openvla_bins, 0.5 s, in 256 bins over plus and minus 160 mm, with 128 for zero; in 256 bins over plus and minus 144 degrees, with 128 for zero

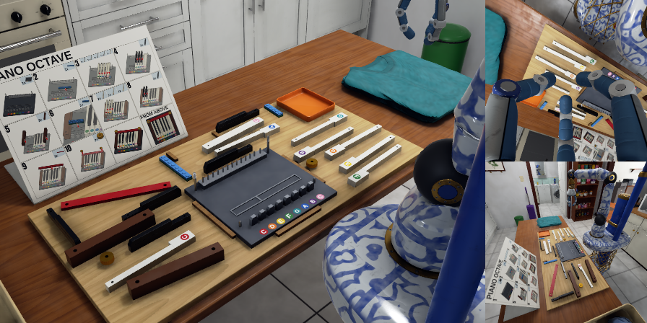R 365 -259 1056, 2 80 59, -77 40 -51, 30, tips 0 -23 146, 20 11 147, -20 11 147. Base. Camera 765, -2 -81 -59

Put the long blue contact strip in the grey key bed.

21 136 129 128 128 128 56 128 128 128 128 128 128 128 128 128 128 128 128
